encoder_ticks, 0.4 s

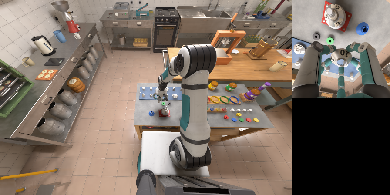R joints -9 36 114 0 30 -50, 535 75 143, 1 0 -100, 52 85 0, 56, tips 0 -36 146, 34 -11 146, 21 29 146, -21 29 146, -34 -11 146. Torso joints 805. Base. Camera 14 190 929, 55 2 -83, 3 -100 0
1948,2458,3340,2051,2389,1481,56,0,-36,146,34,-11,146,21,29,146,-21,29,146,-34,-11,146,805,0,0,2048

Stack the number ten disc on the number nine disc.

2010,2341,3512,2049,2340,1421,41,0,-33,145,30,-10,145,18,25,145,-18,26,145,-29,-9,145,805,0,0,2048
